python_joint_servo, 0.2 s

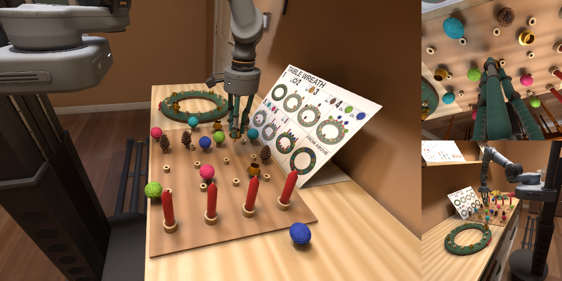R joints -39 63 53 103 -7 27 -59, 527 -61 118, 0 -1 -100, 47 -88 1, 27. Torso joints 892. Base. Camera 308 -585 457, 20 80 -56, 97 -23 3
arm.servo_j([-0.673, 1.102, 0.933, 1.799, -0.128, 0.467, -1.032])
arm.gripper.move(0.027)
torso.move(0.892)
base.move(0.000, 0.000, 0.000)

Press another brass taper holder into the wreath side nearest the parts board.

arm.servo_j([-0.739, 1.061, 0.877, 1.820, -0.136, 0.509, -0.940])
arm.gripper.move(0.018)
